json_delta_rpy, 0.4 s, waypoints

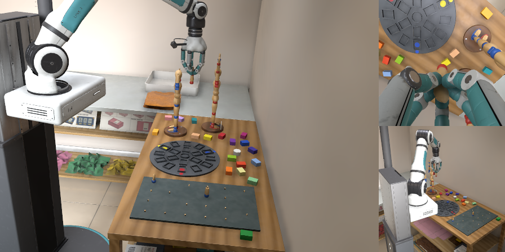R 458 441 357, 1 -2 -100, 15 99 -1, 7, tips 0 -13 146, 11 -3 145, 8 9 147, -6 8 145, -10 -3 145. Base. Camera 810 -1036 790, -21 89 -41, 96 26 6

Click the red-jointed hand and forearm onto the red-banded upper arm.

{"arm": {"position": {"x": -72.5, "y": 120.6, "z": 42.7}, "rotation": {"roll": 0.5, "pitch": 0.0, "yaw": -0.8}, "grip": 0.00, "thumb": {"thumb_x": 0.0, "thumb_y": 13.0, "thumb_z": -8.0}, "index": {"index_x": -16.0, "index_y": 4.0, "index_z": -10.0}, "middle": {"middle_x": -11.9, "middle_y": -14.0, "middle_z": -12.0}, "ring": {"ring_x": 9.0, "ring_y": -12.9, "ring_z": -10.0}, "little": {"little_x": 16.8, "little_y": 4.5, "little_z": -11.0}}, "base": {"forward": 0.1, "left": 0.1, "turn_left": 0.0}}
